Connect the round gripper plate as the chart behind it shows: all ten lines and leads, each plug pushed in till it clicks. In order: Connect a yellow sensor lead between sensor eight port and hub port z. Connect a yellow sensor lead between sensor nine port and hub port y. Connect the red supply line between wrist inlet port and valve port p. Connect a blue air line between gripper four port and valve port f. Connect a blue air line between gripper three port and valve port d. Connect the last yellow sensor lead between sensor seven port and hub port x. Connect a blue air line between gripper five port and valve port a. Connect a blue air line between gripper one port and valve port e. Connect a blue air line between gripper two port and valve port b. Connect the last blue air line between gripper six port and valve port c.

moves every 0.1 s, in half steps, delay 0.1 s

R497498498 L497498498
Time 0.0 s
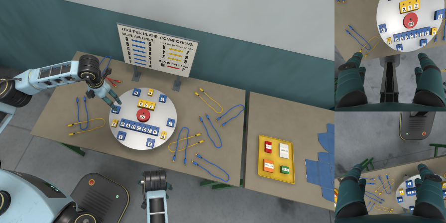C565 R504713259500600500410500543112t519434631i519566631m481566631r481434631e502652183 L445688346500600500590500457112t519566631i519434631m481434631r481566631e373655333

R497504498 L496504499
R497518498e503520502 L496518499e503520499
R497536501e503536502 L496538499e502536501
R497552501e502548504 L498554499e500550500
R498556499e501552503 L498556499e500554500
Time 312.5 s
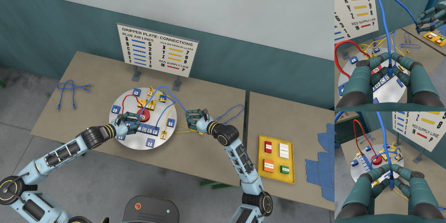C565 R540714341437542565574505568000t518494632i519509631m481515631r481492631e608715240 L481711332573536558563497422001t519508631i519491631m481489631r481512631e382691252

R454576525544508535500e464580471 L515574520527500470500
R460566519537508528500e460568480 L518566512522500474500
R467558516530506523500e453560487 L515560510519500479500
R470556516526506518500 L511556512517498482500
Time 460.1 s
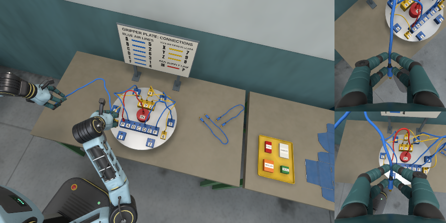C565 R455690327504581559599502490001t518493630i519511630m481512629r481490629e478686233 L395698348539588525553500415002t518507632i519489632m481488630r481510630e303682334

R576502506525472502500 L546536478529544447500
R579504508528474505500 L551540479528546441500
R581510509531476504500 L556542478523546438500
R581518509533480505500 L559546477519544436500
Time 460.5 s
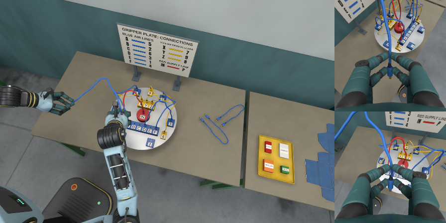C565 R468690329492571569600505507001t518493630i519510630m481513629r481490629e480691224 L405704344571567524530503405002t518507632i519489632m481488630r481510631e293694331

R578530510535486505500 L566552475514540437500e479574478
R576540508540494505500 L571556473513534439500
R571558510544504503500 L580560472509526444500
R563572507548514501500 L588562470506518448500i500535477
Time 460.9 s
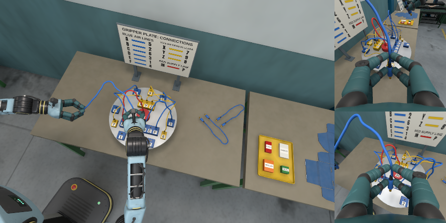C565 R481695331483554582599505516001t518493630i519510630m481513629r481490629e481698215 L418712340593535509508504400002t518507632i519489632m481488630r481510631e292707328

R550586505550526498500 L590560467504506459500
R537592503549534495500e489538437 L590558464503496468500
R521588502543534493500 L577550468501490477500
R506576502536528493500 L564542473500490483500
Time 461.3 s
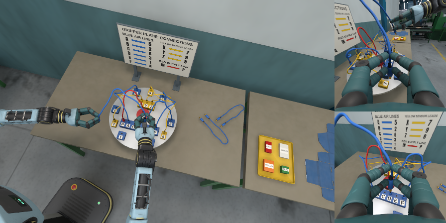C565 R491710333499529596600501501000t518493630i519510630m481513629r481490629e479705204 L434722335599512506505505400001t518507632i519489632m481488630r481510631e305724322

R497564505531520494500 L552536480501490488500
R497560508527518492500 L548536482500490490500
R505574511528522490500 L555546479500490490500
R512594511528526490500 L561560478501490488500
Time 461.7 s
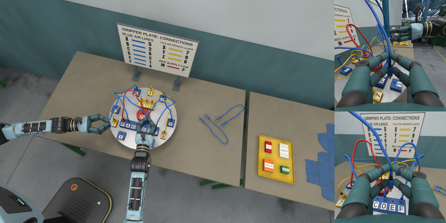C565 R492721334512510599599497489000t518493630i519510630m481513629r481490629e472721205 L444728331599504511511505401001t518507632i519489632m481488630r481510631e315735312

R512602511521522495500 L550572483501492491500
R505592511 L532574493
R499566509 L511562498
R495542504 L501544498
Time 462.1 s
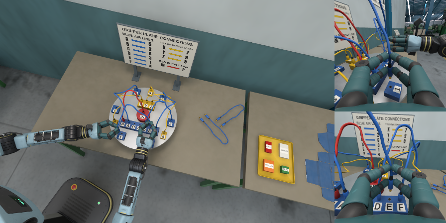C565 R495737336522498598597495478000t518494630i519509630m481513629r481490629e460735209 L453740329599500515515504401001t518507632i519489632m481488630r481510631e323739305

R494522501 L498524499
hold
hold
hold
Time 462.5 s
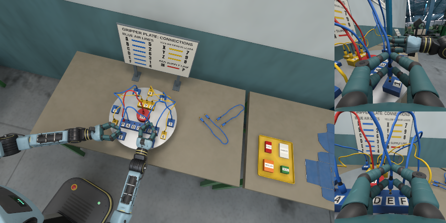C565 R495742337523498597597496477000t518494630i519509630m481513629r481490629e459736210 L453745329599500515515504401001t518507632i519489632m481488630r481510631e323740305

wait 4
R497496501
hold
hold
hold
R497506498 L494506498498500499500
R498516496501500498500 L493514500
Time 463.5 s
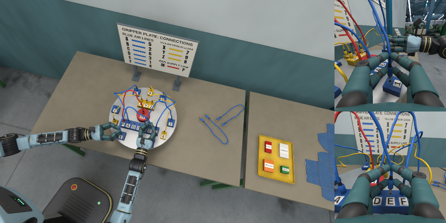C565 R495742337523498597597496477000t518493630i519510630m481513629r481490629e459736210 L453745329599500515515504401001t518507632i519489632m481488630r481510631e323740305

R497518501 L496518502
R499514504 L502514501499500497500
R499510509 L506512502
R500510507 L507508500
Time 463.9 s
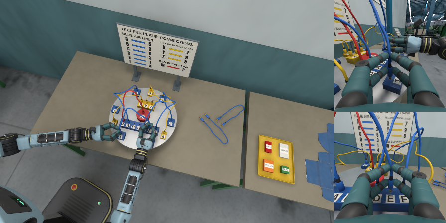C565 R495745337523498597597495477000t518493630i519510630m481513629r481490629e459736211 L453748329599499515515503401001t518507632i519489632m481488630r481510631e324739305

R499506504 L503506499
R497504501 L498504499
R497506501 L498508499
R497510501 L498510499
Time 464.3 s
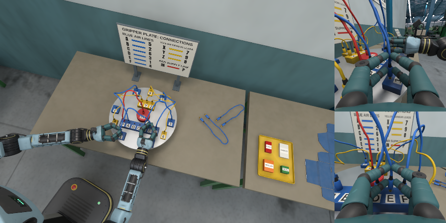C565 R495746338523498597597495477000t518493630i519510630m481513629r481490629e459736212 L453749329599499515515503401001t518507632i519489632m481488630r481510631e325739305

hold
hold
R498504499
hold
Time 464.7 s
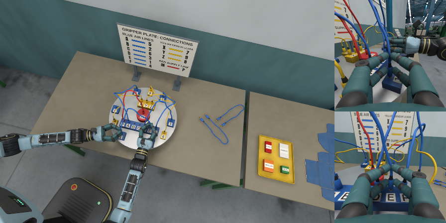C565 R495747338523497597597495477000t518493630i519510630m481513629r481490629e459737212 L453750329599499515515503401001t518507632i519489632m481488630r481510631e325739305

hold
R500508500 L500508500
R500512500 L500514500
R500516500 L500518500
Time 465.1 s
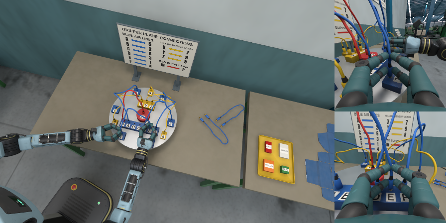C565 R495747338523497597597495477000t518493630i519510630m481513629r481490629e459736213 L453750329599498515515503401001t518507632i519489632m481488630r481510631e325739305

R500518500 L500520500
hold
hold
hold
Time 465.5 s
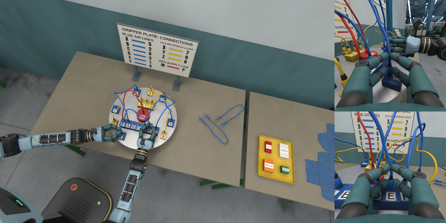C565 R495748338523497597597495477000t518493630i519510630m481513629r481490629e459736213 L453751329599498515515504401001t518507632i519489632m481488630r481510631e326739305

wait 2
R500508500r500526484 L500508500r500468479
R500506500t500514492i500478488m500478489r500520490 L500506500t500483490i500527484m500524487r500476486
R500504500t500501498i500494497m500492497r500505498 L500504500t500498496i500509495m500509496r500492496
R500502500t500491501i500505501m500502501r500494502 L500502500t500508499i500496499m500497500r500505500
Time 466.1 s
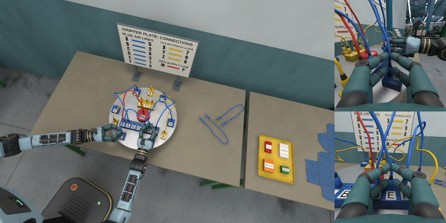C565 R495748338523497597597495477001t518493630i519510630m481513630r481490629e459737213 L453751329599498515515503401002t518507632i519489632m481488630r481511631e326739305

R500500500t500490501i500507501m500504501r500493502 Lt500510500i500493500m500495501r500506501
R498498499t500490502i500509502m500504502r500493502 L497500498t500510500i500492500m500495501r500506500
R495494487t500496501i500505501r500494502 L486494495t500505501i500495501m500496501
R489492473t500499500m500502501 L471492493t500501500i500498500m500498500r500502500
